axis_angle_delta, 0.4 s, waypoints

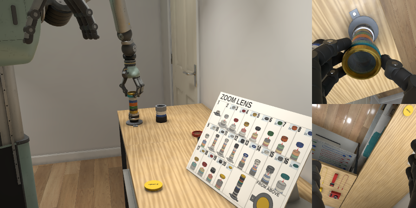R 515 45 1348, 0 0 -100, 0 100 0, 126, tips 0 -75 145, 23 74 147, 0 74 147, -23 74 147. L -130 677 1012, 0 0 -100, -87 -49 0, 49, tips 0 31 144, 23 -26 146, 0 -36 146, -23 -28 146. Base. Camera 1231 -270 1363, -75 61 -24, 64 77 -5

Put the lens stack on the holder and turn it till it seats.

right position: 0.0 0.1 0.0; rotation: 0.37 -0.93 0.01 0.1
left position: 0.3 -0.1 -0.4; rotation: 0.00 0.01 1.00 18.5; gripper: 3.5; thumb: 0.0 -2.7 -0.9; index: 0.0 1.2 -0.3; middle: 0.0 1.9 -0.4; ring: 0.0 1.5 -0.4
base: 0.0 0.0 0.0
